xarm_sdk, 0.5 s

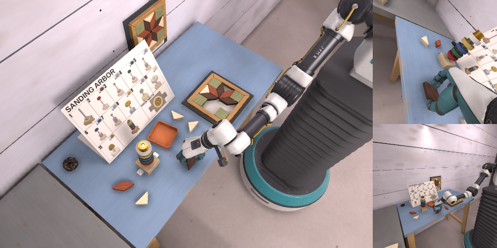R 618 -318 25, 0 0 -100, 79 -62 0, 39, tips 15 20 124, 24 74 125, 7 74 125, -10 40 66, -22 39 59. Base. Camera 940 -83 1051, -37 -31 -88, -68 73 3
arm.set_servo_cartesian([618.0, -318.3, 24.7, -179.9, 0.1, 51.8])
arm.set_gripper_position(347)
arm.move_thumb(15.3, 20.2, 124.0)
arm.move_index(23.7, 74.3, 125.2)
arm.move_middle(6.7, 74.4, 125.2)
arm.move_ring(-10.0, 40.3, 65.7)
arm.move_little(-21.7, 39.1, 59.3)
base.move(0.0, 0.0, 0.0)

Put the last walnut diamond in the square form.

arm.set_servo_cartesian([618.4, -318.6, 19.1, -179.9, 0.1, 51.8])
arm.set_gripper_position(151)
arm.move_thumb(15.4, 27.1, 123.1)
arm.move_index(23.7, 69.1, 124.2)
arm.move_middle(6.6, 67.5, 124.1)
arm.move_ring(-10.0, 40.4, 62.7)
arm.move_little(-20.5, 39.1, 55.8)
base.move(0.0, -0.1, 0.0)
